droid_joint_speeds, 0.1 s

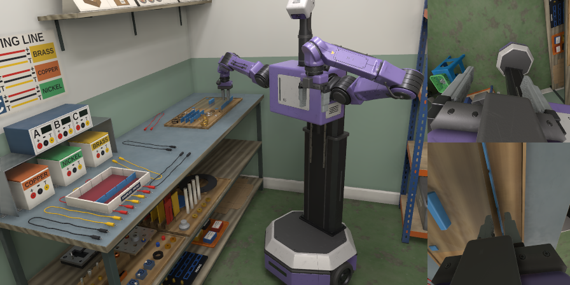R joints 151 73 -111 54 78 -84 46, -69 -813 58, 0 0 -100, -57 82 0, 23. L joints 152 77 66 130 0 -142 111, 317 281 302, 0 0 -100, 0 -100 0, 94. Torso joints 712. Base. Camera 1364 1162 714, -51 -78 -37, -81 57 -8

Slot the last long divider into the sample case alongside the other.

[-0.29, 0.26, 0.12, -0.24, 0.23, -0.04, 0.03, 0.75, 0.00, -0.02, 0.00, -0.01, 0.01, 0.01, 0.00, 0.00, -0.002, 0.000, 0.000, 0.00]
